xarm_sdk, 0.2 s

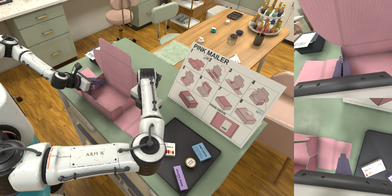R 512 -224 41, -1 5 -100, -2 -100 -4, 0. L 562 132 22, 82 -2 -57, -2 -100 0, 2. Base. Camera 107 -594 776, 51 45 -74, 66 -75 0
right.set_servo_cartesian([511.8, -224.3, 40.7, -177.4, 0.4, -1.2])
right.set_gripper_position(0)
left.set_servo_cartesian([561.9, 131.7, 22.2, 179.8, -55.4, -0.9])
left.set_gripper_position(17)
base.move(0.0, 0.0, 0.0)

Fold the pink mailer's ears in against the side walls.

right.set_servo_cartesian([518.0, -266.7, 36.1, -181.4, 0.5, -1.2])
left.set_servo_cartesian([562.3, 132.5, 12.0, 179.9, -57.0, -0.8])
left.set_gripper_position(0)
